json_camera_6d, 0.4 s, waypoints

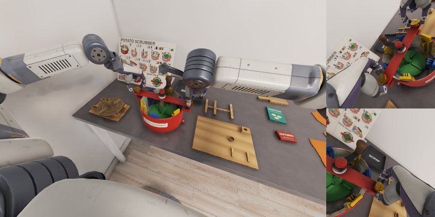R 116 -36 474, 0 68 74, 42 -67 62, 32, tips 12 24 124, 23 71 125, 5 71 125, -10 43 56, -22 41 52. L -126 -100 532, 0 68 73, -75 49 -45, 37, tips 15 -20 124, 23 -73 125, 6 -73 125, -10 -40 66, -21 -39 60. Base. Camera 480, 0 -69 -73
{"right": {"position": [0.116, -0.036, 0.474], "rotation": [-0.909, -0.306, 0.282, 0.416, -0.669, 0.616], "gripper": 0.032, "thumb": [0.012, 0.024, 0.124], "index": [0.023, 0.071, 0.125], "middle": [0.005, 0.071, 0.125], "ring": [-0.010, 0.043, 0.056], "little": [-0.022, 0.041, 0.052]}, "left": {"position": [-0.126, -0.100, 0.532], "rotation": [0.662, 0.546, -0.513, -0.749, 0.486, -0.450], "gripper": 0.037, "thumb": [0.015, -0.020, 0.124], "index": [0.023, -0.073, 0.125], "middle": [0.006, -0.073, 0.125], "ring": [-0.010, -0.040, 0.066], "little": [-0.021, -0.039, 0.060]}, "base": [0.000, 0.000, 0.000]}

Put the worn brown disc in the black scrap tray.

{"right": {"position": [0.115, -0.041, 0.468], "rotation": [-0.910, -0.305, 0.282, 0.416, -0.668, 0.617], "gripper": 0.044, "thumb": [0.015, 0.015, 0.124], "index": [0.023, 0.078, 0.125], "middle": [0.006, 0.079, 0.125], "ring": [-0.010, 0.042, 0.064], "little": [-0.021, 0.040, 0.058]}, "left": {"position": [-0.126, -0.104, 0.527], "rotation": [0.662, 0.546, -0.513, -0.749, 0.486, -0.450], "gripper": 0.042, "thumb": [0.015, -0.016, 0.124], "index": [0.023, -0.077, 0.125], "middle": [0.006, -0.078, 0.125], "ring": [-0.010, -0.040, 0.066], "little": [-0.022, -0.039, 0.059]}, "base": [0.000, 0.000, 0.000]}
